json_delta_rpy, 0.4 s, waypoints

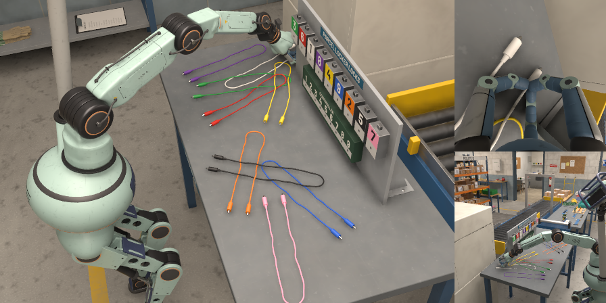R 748 327 858, 65 11 -75, 51 -80 33, 1, tips 0 -10 132, 5 2 129, -8 6 133. Base. Camera 71 -1322 2088, 16 70 -70, 96 -28 -6

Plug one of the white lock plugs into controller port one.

{"arm": {"position": {"x": -38.9, "y": 0.1, "z": 24.0}, "rotation": {"roll": 0.3, "pitch": 2.7, "yaw": 2.3}, "grip": 0.00, "thumb": {"thumb_x": 0.0, "thumb_y": 7.9, "thumb_z": -5.6}, "index": {"index_x": -8.0, "index_y": -4.0, "index_z": -5.0}, "middle": {"middle_x": 10.9, "middle_y": -8.1, "middle_z": -9.0}}, "base": {"forward": -0.1, "left": 0.0, "turn_left": 0.0}}
